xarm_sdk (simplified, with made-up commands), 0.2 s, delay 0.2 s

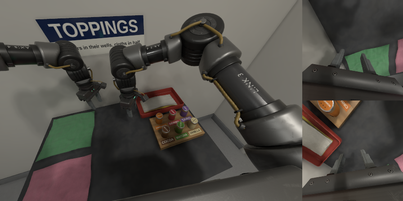R 482 36 138, 0 0 -100, -92 39 0, 50. L 567 240 137, 0 0 -100, -92 39 0, 51. Base. Head -9 46. Camera 130 -12 568, 69 -10 -72, -15 -99 0
right.set_servo_cartesian([482.1, 36.2, 137.5, 180.0, 0.1, -112.7])
right.set_gripper_position(383)
left.set_servo_cartesian([566.8, 240.2, 136.6, 179.8, 0.2, -112.8])
left.set_gripper_position(390)
base.move(0.0, 0.0, 0.0)
head.move(-8.7, 45.9)

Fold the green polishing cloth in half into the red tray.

right.set_servo_cartesian([482.1, 36.4, 137.6, 180.0, 0.1, -112.6])
left.set_servo_cartesian([566.7, 241.5, 136.6, 179.8, 0.2, -112.7])
base.move(0.1, 0.0, 6.5)
